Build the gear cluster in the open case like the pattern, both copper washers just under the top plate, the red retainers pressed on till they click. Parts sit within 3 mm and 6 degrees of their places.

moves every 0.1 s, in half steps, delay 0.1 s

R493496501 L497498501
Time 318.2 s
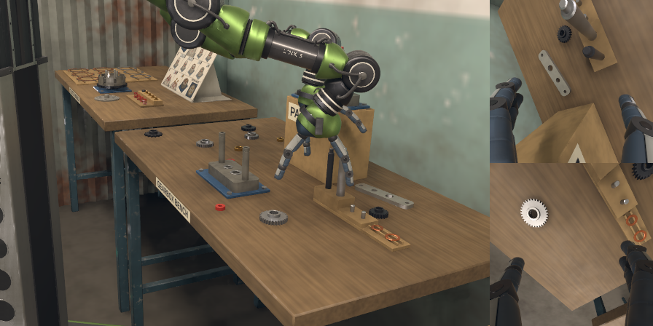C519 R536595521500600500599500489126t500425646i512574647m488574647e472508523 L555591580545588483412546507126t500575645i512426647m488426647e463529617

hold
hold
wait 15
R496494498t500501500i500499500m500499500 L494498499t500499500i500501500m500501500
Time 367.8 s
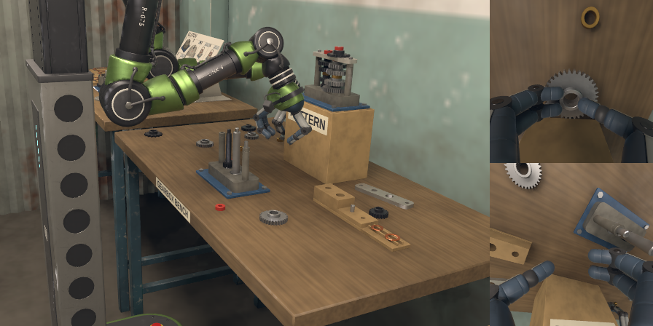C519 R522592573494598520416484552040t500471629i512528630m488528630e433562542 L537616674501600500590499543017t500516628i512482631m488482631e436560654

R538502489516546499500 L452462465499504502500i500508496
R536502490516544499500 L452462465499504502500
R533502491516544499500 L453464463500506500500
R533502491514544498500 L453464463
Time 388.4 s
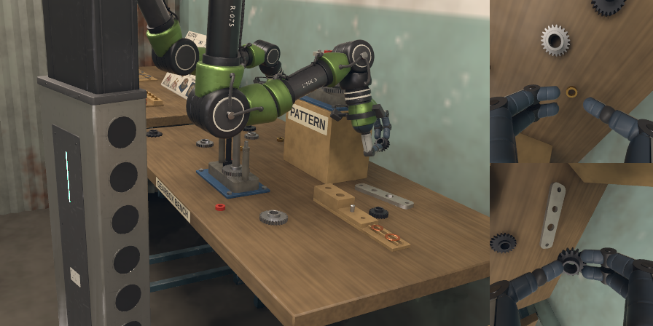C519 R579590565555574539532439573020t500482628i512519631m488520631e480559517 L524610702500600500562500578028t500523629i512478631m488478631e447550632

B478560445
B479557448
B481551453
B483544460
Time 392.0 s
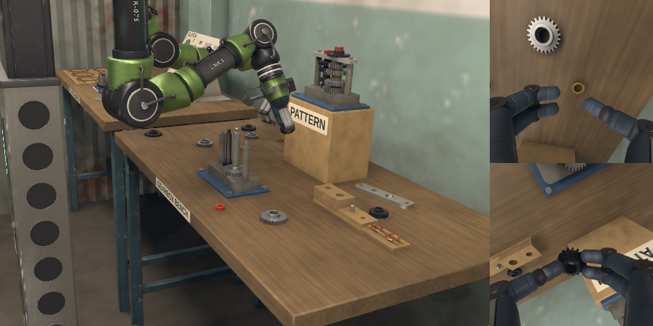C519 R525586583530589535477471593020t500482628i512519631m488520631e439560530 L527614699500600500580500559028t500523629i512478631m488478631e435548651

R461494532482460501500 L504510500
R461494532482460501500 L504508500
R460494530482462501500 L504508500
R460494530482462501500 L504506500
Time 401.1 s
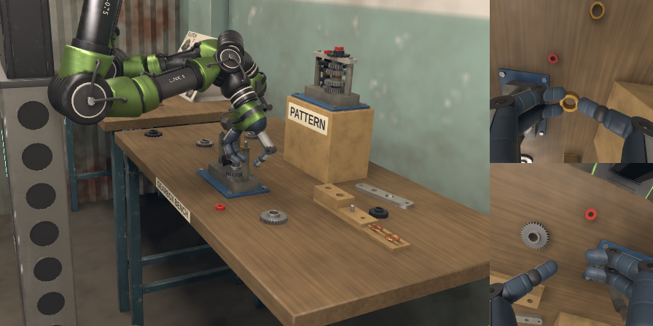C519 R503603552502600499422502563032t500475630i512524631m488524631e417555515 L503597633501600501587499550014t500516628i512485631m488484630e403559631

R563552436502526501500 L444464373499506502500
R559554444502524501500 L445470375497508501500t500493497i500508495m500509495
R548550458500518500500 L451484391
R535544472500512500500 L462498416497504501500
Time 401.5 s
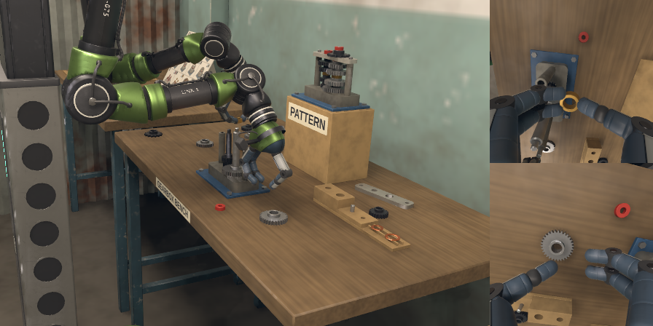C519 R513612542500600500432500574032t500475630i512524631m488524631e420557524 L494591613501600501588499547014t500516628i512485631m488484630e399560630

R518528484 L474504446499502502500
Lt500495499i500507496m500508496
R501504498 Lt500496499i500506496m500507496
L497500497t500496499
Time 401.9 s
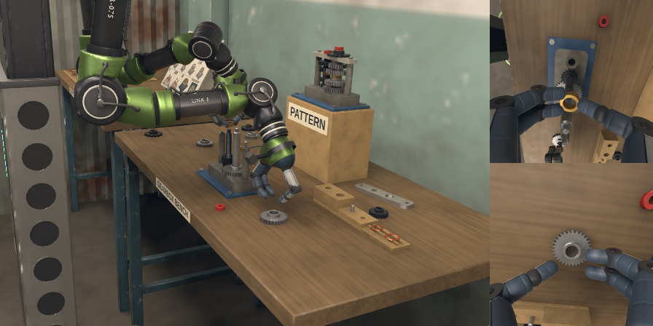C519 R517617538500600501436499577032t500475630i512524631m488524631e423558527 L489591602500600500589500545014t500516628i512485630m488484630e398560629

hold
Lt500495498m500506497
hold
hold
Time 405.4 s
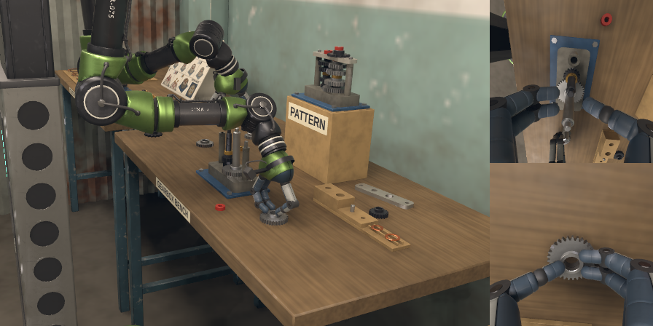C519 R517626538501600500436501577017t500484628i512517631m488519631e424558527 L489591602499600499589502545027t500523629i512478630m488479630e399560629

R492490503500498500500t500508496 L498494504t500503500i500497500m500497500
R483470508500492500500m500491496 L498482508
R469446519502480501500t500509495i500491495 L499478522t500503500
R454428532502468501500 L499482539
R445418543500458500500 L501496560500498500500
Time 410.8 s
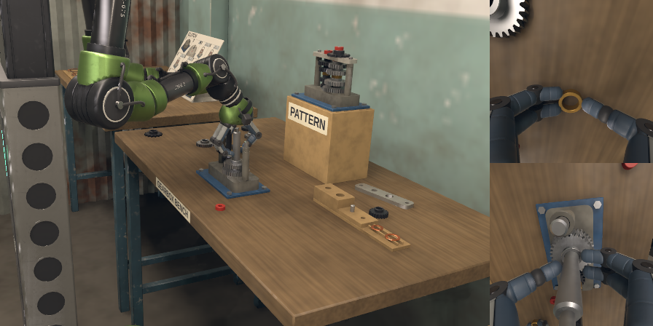C519 R494605591503600501411503455026t500479629i512521631m488522631e427556512 L496629670500600500585500553022t500521629i512482631m488481631e400560634

R498398499t500496501 Lt500494497i500503498m500504498
R498404499 Lt500490495i500505497m500507497
R498422499i500500499 Lt500493497i500504498m500505498
R498452499 Lm500506498
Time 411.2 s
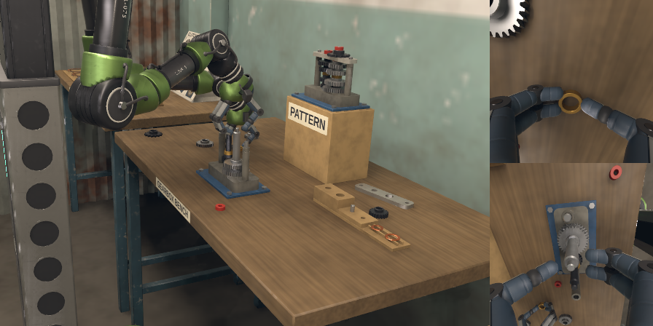C519 R494590591503600501411504455032t500475629i512525631m488524631e429557514 L496629670500600500585500553020t500519628i512482630m488481630e400560634

R498476499 Li500505498
hold
R498496499m500500499
hold
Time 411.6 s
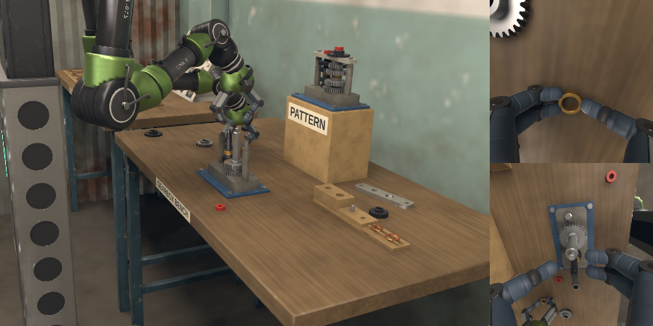C519 R494587591503600501411503455032t500475630i512524630m488524631e430557515 L496629670500600500585500553021t500520628i512482630m488481630e400560634

hold
R502498492500504500500 L498476490
R508498484500508500500 L499452479501502498500
R513498473500512500500 L498426453
R515498463500514500500 L498414424
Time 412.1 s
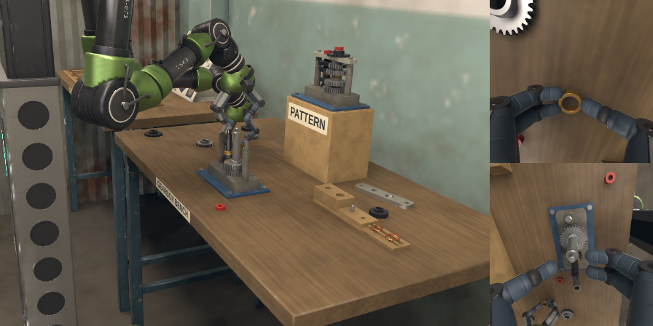C519 R495587589503600501410503457032t500475630i512524630m488524630e429557515 L496625668500600500585500552020t500520628i512482630m488481631e399560633

R520496452500518500500 L497410402500504500500
R523496445499520502500 L496416386t500494498i500506497m500507497
R527496442499524502500 L496422379499504502500t500493497m500508496
R529496443499524502500 L496428375499504502500t500492497i500507497m500509496
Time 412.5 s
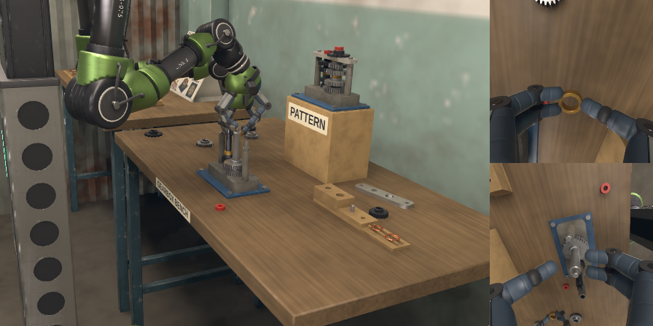C519 R499586581502600501405502468032t500475630i512524630m488524630e425557514 L495610650501600500586499551020t500519628i512482630m488481631e394560632

R530496441500524500500 L497432373
R528496440500524500500 L495434372500504500500
R528496440500524500500 L496436370498504499500i500508496
R526496439499524502500 L494438370498504499500
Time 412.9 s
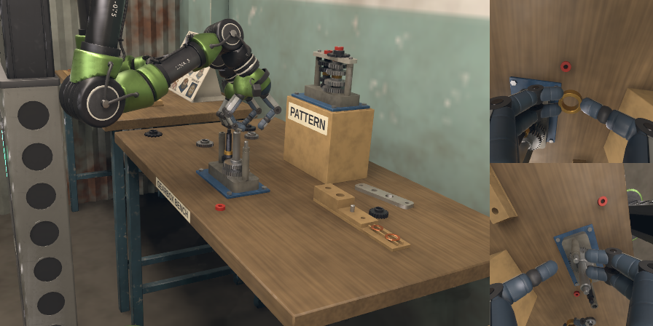C519 R504586573502600501402502479032t500475630i512524630m488524630e423556516 L495600632501600501587499549020t500519628i512482630m488481631e395560631

R528496440499524502500 L495442368497504501500
R527496442497524501500 L496446366499506502500
R524496447497522501500 L497450364
R522496453498520499500 L498456367499504502500
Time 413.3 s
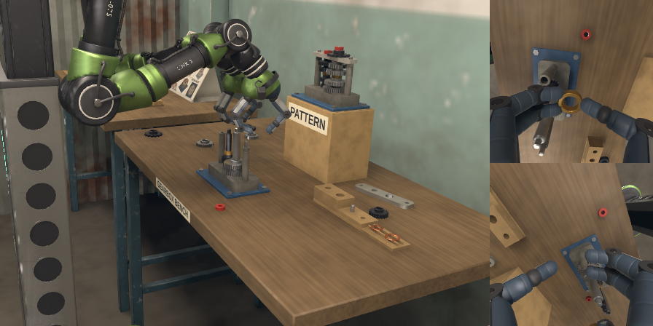C519 R509585562500600500400500494032t500475630i512524630m488524630e420556520 L495590608501600501589499546020t500519628i512482630m488481631e401560628

R518496462500516500500 L496474386498504499500
R512498470500512500500 L496492410
R506498483 L495502445
hold
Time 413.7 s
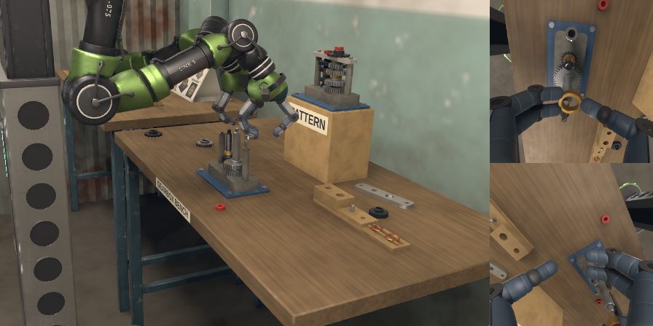C519 R511585557500600500400500502032t500475630i512524630m488524630e420557522 L494587593501600501589499545020t500519628i512482630m488481631e406559625

L497502492499500502500
hold
hold
hold
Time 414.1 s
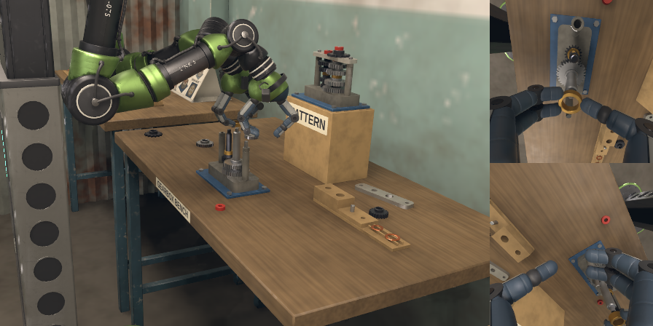C519 R512585556500600500400500502032t500475630i512524630m488524630e420557522 L494588591500600500589500545020t500519628i512482630m488481631e407559623

hold
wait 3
L497498503497500505500t500493498m500510495
L498500504496500509500
L499502502494500513500
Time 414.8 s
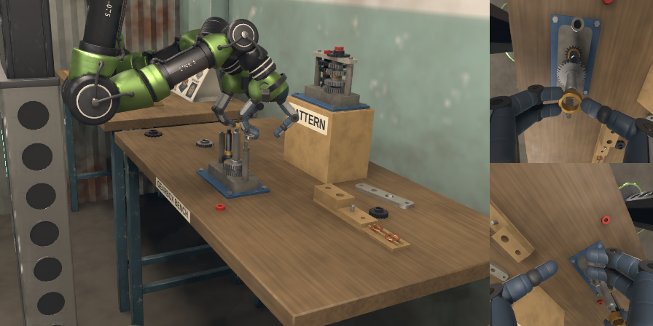C519 R512585556500600500400500502032t500475630i512524630m488524630e420557522 L494588591499600500589501545020t500520628i512482630m488482631e407559623

L499508502495500511500
L497516501
L497524501
L497528501
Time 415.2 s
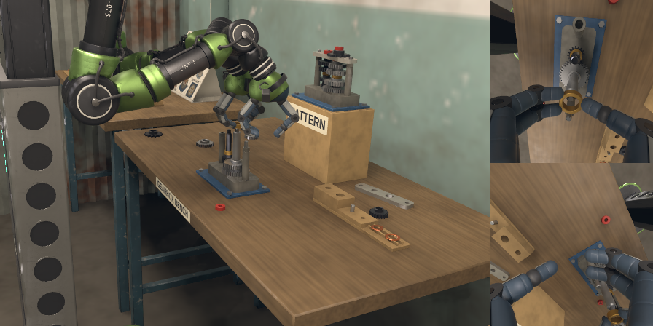C519 R512585556500600500400500502032t500475630i512524630m488524630e420557522 L494589591493600497589507545020t500520629i512483630m488482631e409558623

L497534501
L497546501
L497560501
L498572499
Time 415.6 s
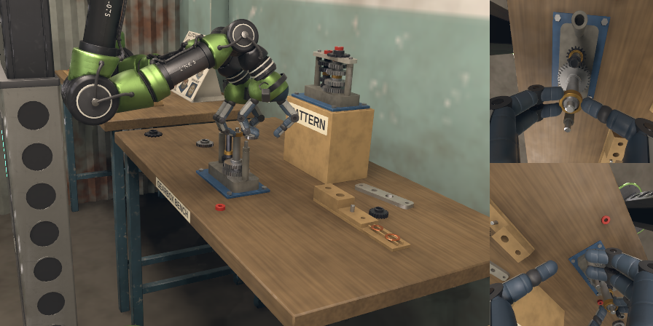C519 R512585556500600500400500502032t500475630i512524630m488524630e420557522 L494596591493600497589508545020t500520629i512483630m488482631e408558624

L498578499
L497568501
L497552501
L497530501
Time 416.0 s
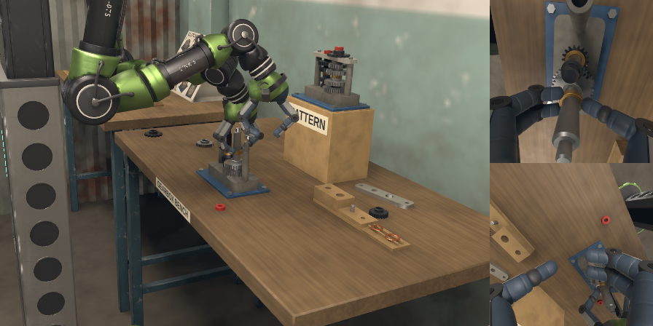C519 R512585556500600500400500502032t500475630i512524630m488524630e420557522 L494608591493600497589508545020t500520629i512483630m488482631e407559624

hold
hold
L497502501
hold
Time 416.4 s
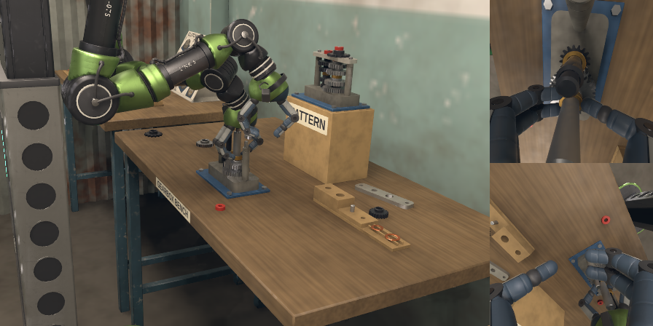C519 R512585556500600500400500502032t500475630i512524630m488524630e420557522 L494610591493600497589508545020t500520629i512483630m488482631e406559625

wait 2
L498498499t500494497i500505497m500507496
L498494499t500498499i500502499m500502499
L498486499t500501500i500499500m500499500
L497474501t500502500i500498500m500498500
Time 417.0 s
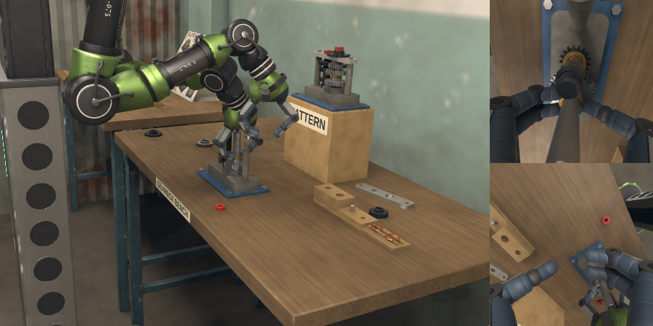C519 R512585556500600500400500502032t500475630i512524630m488524630e420557522 L494610591493600497589508545021t500520629i512482630m488481631e406559625

L497454501t500503500i500497500m500497500
L497432501t500504500i500496500m500496500
L498412499i500494500m500495500
L497400501i500496500
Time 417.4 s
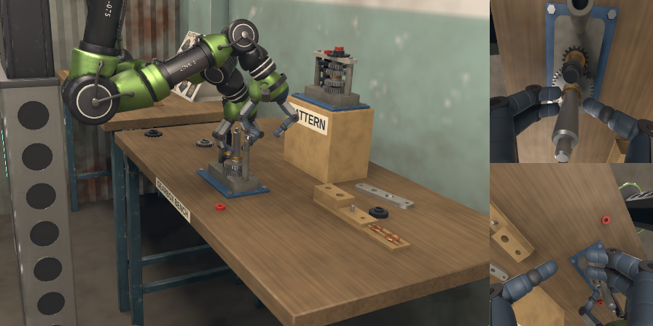C519 R512585556500600500400500502032t500475630i512524630m488524630e420557522 L494604591493600497589507545027t500523629i512480631m488479631e406559624

L497406501m500498500
L497422501i500499500
L498450499
hold
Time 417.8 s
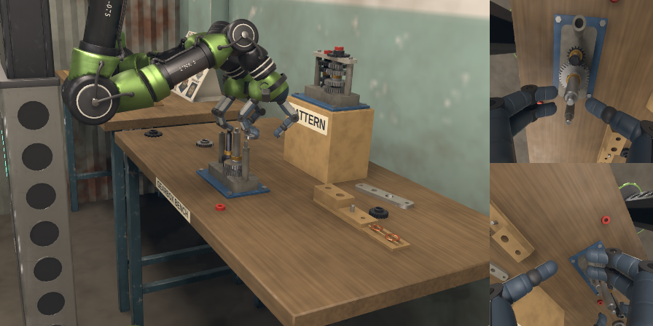C519 R512585556500600500400500502032t500475630i512524630m488524630e420557522 L494590591493600497589507545032t500525629i512476631m488475631e409558623

hold
hold
hold
R493486515 L484498526500494500500
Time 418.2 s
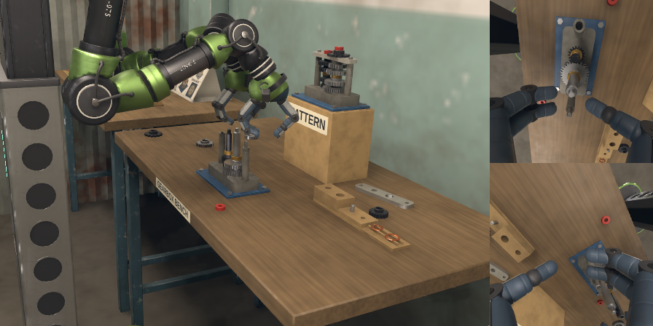C519 R512585556500600500400500502032t500475630i512524630m488524630e420557522 L494587591493600497589508545033t500525629i512475631m488475631e410558623

R485476533500498500500 L471498553500488500500
R473474567500496500500 L452498588501480498500
R462484597500494500500 L442498612501474498500
R455498620500494500500 L433498625501472498500
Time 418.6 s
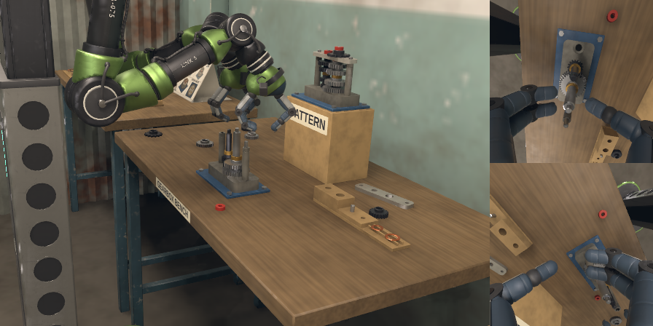C519 R509582565500600500400500501032t500475630i512524630m488524630e424557520 L489586602494600496585507553033t500525629i512475631m488475631e403559627

R451510629500494500500 L430498631501470498500
R449518633500494500500 L430498633503468499500
R449524633500492500500 L430498633503468499500
R450528631502492501500 L430498631503468499500
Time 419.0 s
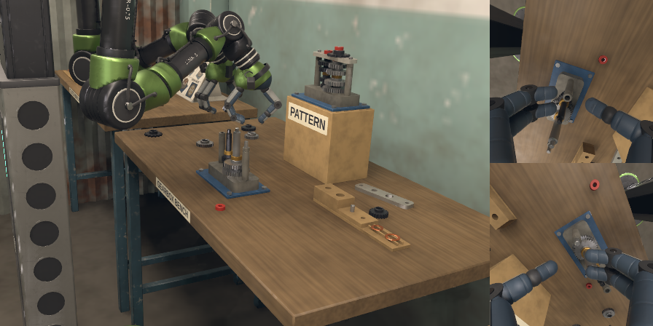C519 R502584583500600499400500498032t500475630i512524630m488524630e431559521 L479586621495600495576507565033t500525629i512475631m488475631e392560632

R450530631502492501500 L430498631503468499500
R450532631502494501500 L430498631503468499500
R450532631502494501500 L430496633505468498500
R451534629502494501500 L430496633505468498500
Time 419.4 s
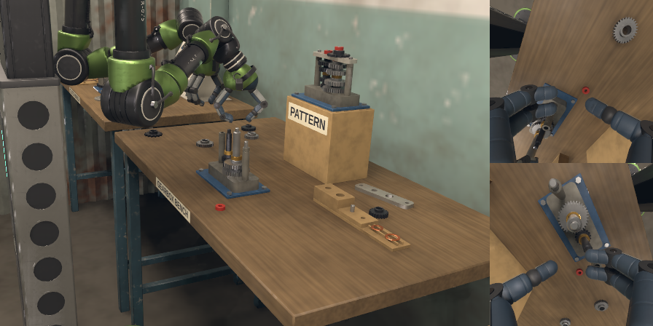C519 R495589605500600499400500494032t500475630i512524630m488524630e440560529 L469586643497600495563506577033t500525629i512475631m488475631e380559632

R451536629502492501500 L430496631504468500500
R452538628502492501500 L430498631504468500500
R452538628502492501500 L432498632504468500500
R452538628502494501500 L430498631504468500500
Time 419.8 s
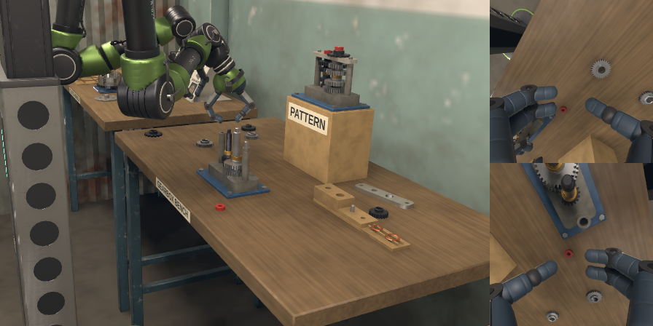C519 R486596629500600499401500489032t500475630i512524630m488524630e446559546 L456586667498600496546504589033t500525629i512475631m488475631e373558624

R452540628502494501500 L432498632504468500500
R452540628502494501500 L431498634504468500500
R453542626502492501500 L431498634504468500500
R453544626502492501500 L430498633504468500500
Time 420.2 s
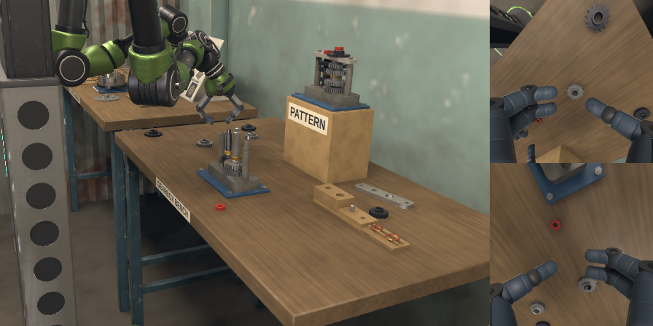C519 R479603650500600499401500486032t500475630i512524630m488524630e447555563 L446585688499600497530503595033t500525629i512475631m488475631e380558620

R454546624502492501500 L431496634506468501500
R454550622 L430496633506470501500
R457552617503494499500 L433496630506470501500
R463552598503494499500 L441496614504474502500
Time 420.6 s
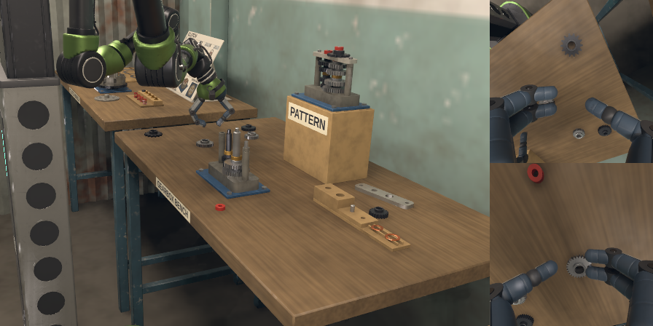C519 R471611670500600499402500482032t500475630i512524630m488524630e446546582 L435585710500600498513502599033t500525629i512475631m488475631e389560625

R473546573 L453496591504478502500
R483532541 L469496558
L485496528502492501500
R497504503
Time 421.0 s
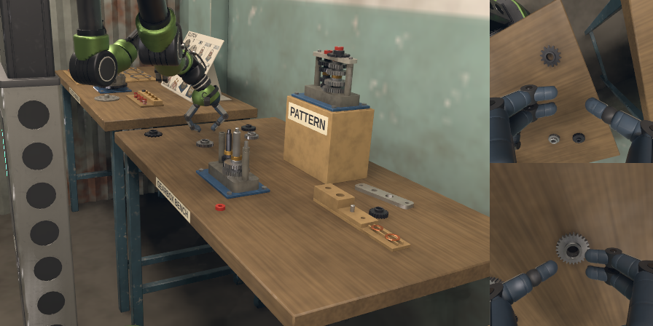C519 R468617680500600499402500480032t500475630i512524630m488524630e446538592 L429585722500600499504501600033t500525629i512475631m488475631e393560631

hold
L499498497
hold
hold
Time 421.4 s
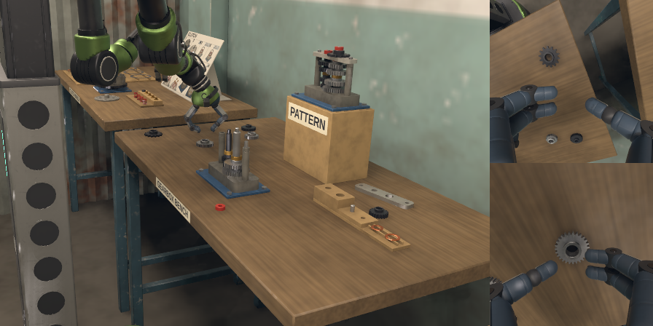C519 R468618680500600500402500480032t500475630i512524630m488524630e445538593 L429585722500600499502501600033t500525629i512475631m488475631e393560632

hold
R500498496 L500498496
R501498494
hold
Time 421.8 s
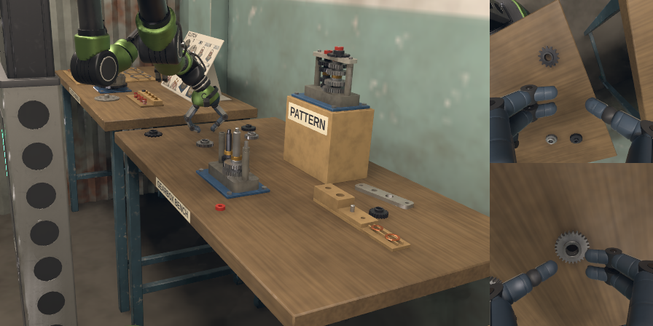C519 R468618680500600500402500480032t500475630i512524630m488524630e445538593 L429585722500600499502501600033t500525629i512475631m488475631e393560632

hold
hold
hold
R500518496
R499536493
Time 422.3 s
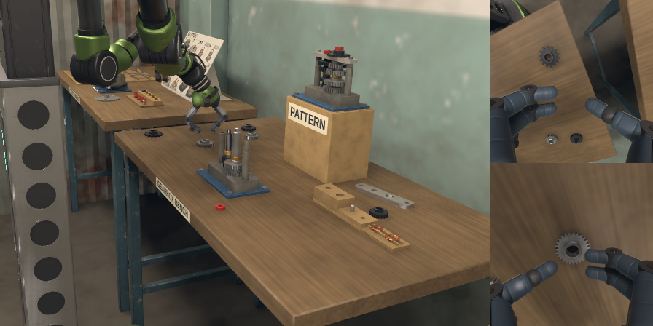C519 R468618680500600500402500480032t500475630i512524630m488524630e446538593 L429585722500600499502501600033t500525629i512475631m488475631e393560632

R499546493
R498542495
R499528497
hold
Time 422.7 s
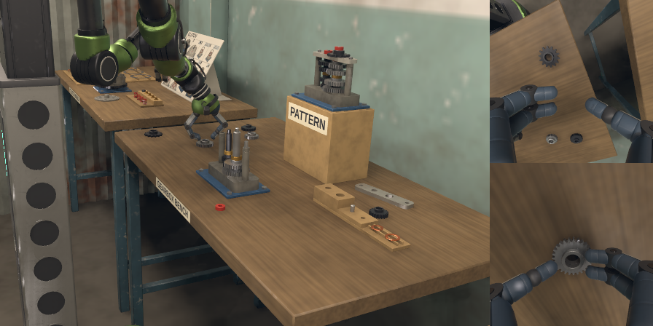C519 R468625679500600500402500480032t500475630i512524630m488524630e446536596 L429585722500600499502501600033t500525629i512475631m488475631e393560632

hold
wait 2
Rt500504500i500496500m500496500
Rt500505500i500495500m500495500
Rt500505500
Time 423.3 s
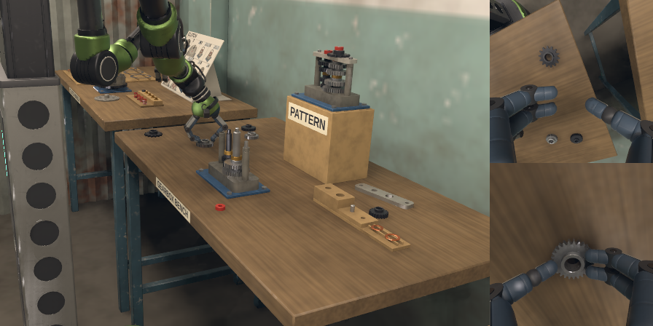C519 R468626679500600500402500480031t500475630i512524630m488524630e446535597 L429585722500600499502501600033t500525629i512475631m488475631e393560632

Rt500505500i500495500m500495500
Rt500505500i500495500m500500501
Rt500500499m500501500
Rt500502498i500499499m500498499
Rt500506496i500496497m500494497
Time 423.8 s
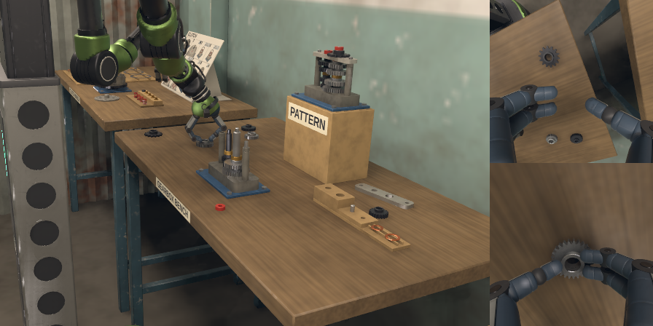C519 R468626679500600500402500480022t500480630i512518631m488521631e446535597 L429585722500600499502501600033t500525629i512475631m488475631e393560632

Ri500497498
Rt500506497i500496498
hold
Rt500505498i500496498m500494498
Ri500495498
Rt500506498
Rm500493497
R500490491t500507497i500494497 L509502495
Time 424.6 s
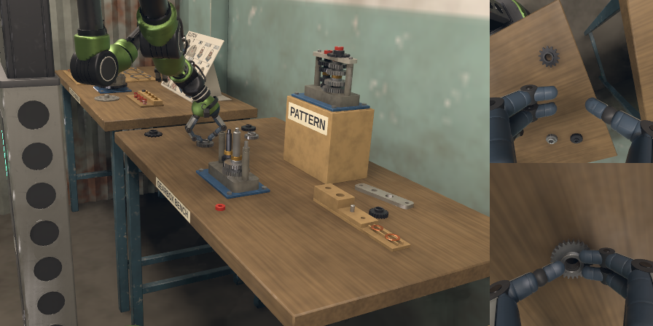C519 R468626679500600500402500480018t500484627i512517630m488519630e446535597 L429585722500600499502501600033t500525629i512475631m488475631e393560632

R505472480499498502500i500493497m500492497 L526508492
R511450457499496502500t500508496m500491496 L547518489
R521432430500494500500 L568526483
R526424406500492500500 L584534480502502501500
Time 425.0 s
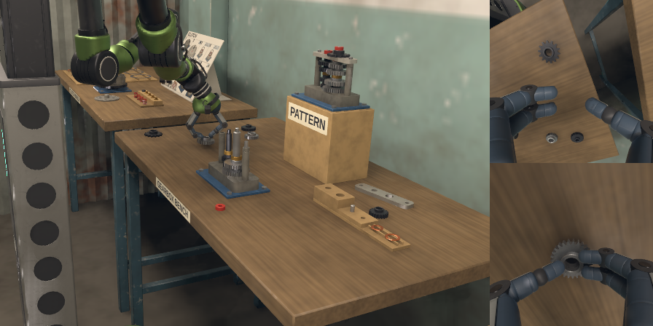C519 R469621676500600500402500479017t500483628i512517630m488519630e446539591 L433587721500600499502501600033t500525629i512475631m488475631e393560632

R532420389500490500500 L597538477
R533420381500490500500 L601540476
R536422375500490500500 L606542476
R537424374500490500500 L606542476501502498500
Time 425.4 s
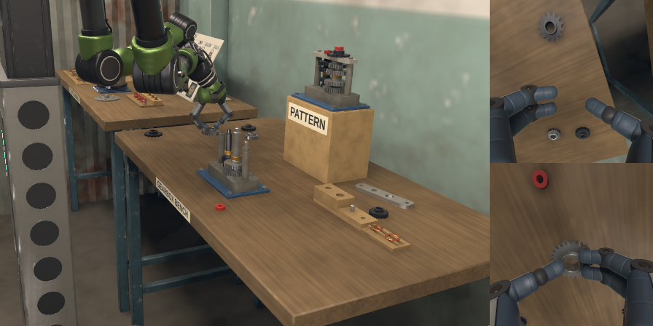C519 R474609659500600500403500474017t500483628i512517630m488519630e446552571 L449593718499600500503500600033t500525629i512475631m488475631e396560635

R537426372498490499500 L606542476
R537428372498488499500 L606544476
R538430370498488499500 L606542476
R538432370500488500500 L606542476
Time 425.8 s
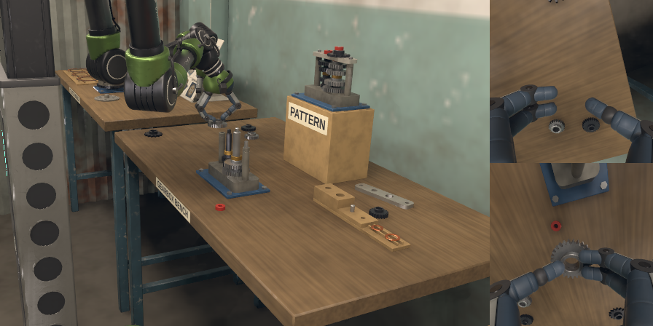C519 R481596636500600500406500467017t500483628i512517630m488519630e445559548 L468602714499600500504500600033t500525629i512475631m488475631e403559641

R539434368500490500500t500509495m500492497 L607542475501502498500
R537438367497490501500 L607542475
R538442366497488501500 L606542476
R541448365498488499500 L606542476
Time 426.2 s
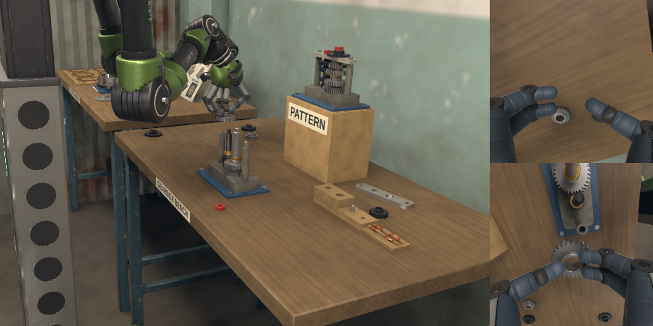C519 R487587618500600500407500462017t500483628i512517630m488519631e443560536 L484608711499600500505500600033t500525629i512475631m488475631e411557644

R541460365500488500500 L605542478501502498500
R536478375500490500500 L596538478
R526504402500492500500 L579530482
R515520434 L557522487
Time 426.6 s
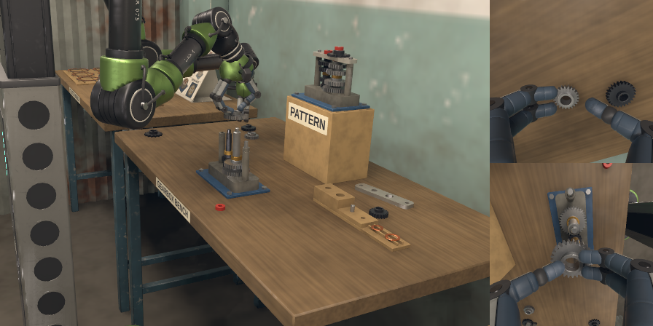C519 R494582595499600501410499456017t500483628i512517630m488519631e434559521 L502616708499600501505499600033t500525629i512475631m488475631e425553649

R507520466 L533512491
hold
hold
R498500499498500499500
